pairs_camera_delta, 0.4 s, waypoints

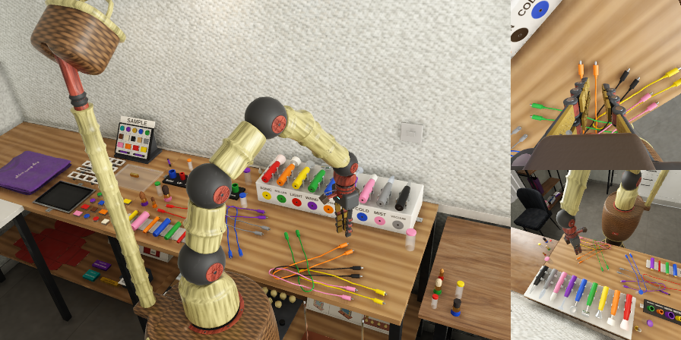R 314 206 1749, 11 82 57, 42 48 -77, 22. Base. Camera 1319, -11 -82 -57

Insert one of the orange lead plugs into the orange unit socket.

position x=+13 y=+84 z=+60 rotation rx=+0.3 ry=+1.6 rz=+1.5 | base forward=+0 left=+0 turn_left=+0.0
